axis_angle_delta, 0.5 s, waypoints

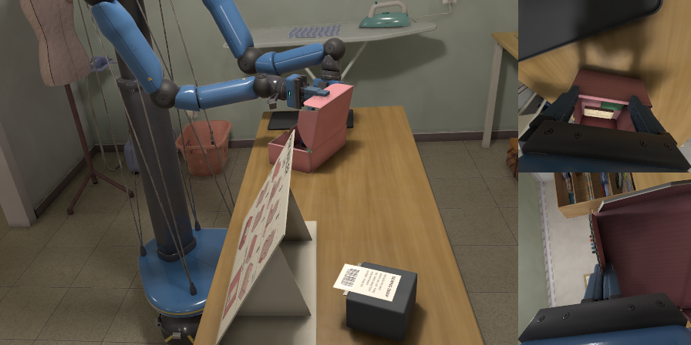R 619 107 215, 100 5 -2, -2 0 -100, 6. L 527 237 83, 2 -38 -92, 100 5 0, 89. Base. Camera 1409 -1092 749, -59 65 -48, 77 63 -10

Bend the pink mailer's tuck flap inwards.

right position: -3.3 -0.1 3.3; rotation: -0.03 1.00 -0.02 21.5; gripper: 4.9
left position: -0.2 -0.1 -1.6; rotation: 0.99 -0.13 -0.04 0.9; gripper: 9.0
base: 0.0 0.0 0.0
